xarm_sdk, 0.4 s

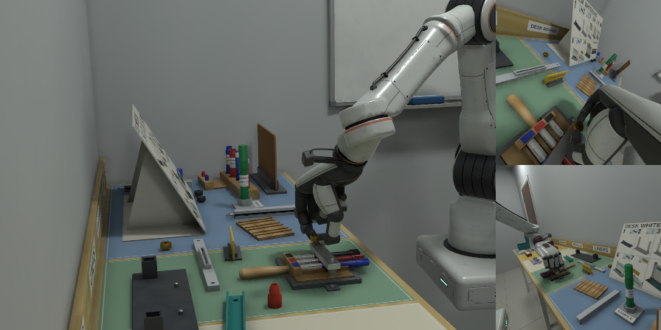R 476 185 42, 1 0 -100, 37 -93 0, 9, tips 25 44 155, 25 85 156, 9 63 98, -14 59 88, -31 58 80. Base. Camera 682 1458 483, -5 -98 -21, -100 6 -3
arm.set_servo_cartesian([476.4, 184.7, 42.0, -179.9, -0.5, 21.8])
arm.set_gripper_position(54)
arm.move_thumb(25.2, 44.1, 154.7)
arm.move_index(25.2, 84.9, 156.4)
arm.move_middle(9.1, 63.0, 98.3)
arm.move_ring(-14.2, 59.4, 88.4)
arm.move_little(-31.2, 57.6, 79.8)
base.move(0.0, 0.0, 0.0)

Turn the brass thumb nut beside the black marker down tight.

arm.set_servo_cartesian([477.3, 185.3, 42.2, -179.9, -0.4, 21.8])
arm.set_gripper_position(91)
arm.move_thumb(17.2, 41.3, 154.7)
arm.move_index(32.9, 89.2, 156.5)
arm.move_middle(9.0, 63.1, 97.7)
arm.move_ring(-14.3, 59.4, 88.6)
arm.move_little(-30.8, 57.6, 79.8)
base.move(0.0, -0.1, 0.0)
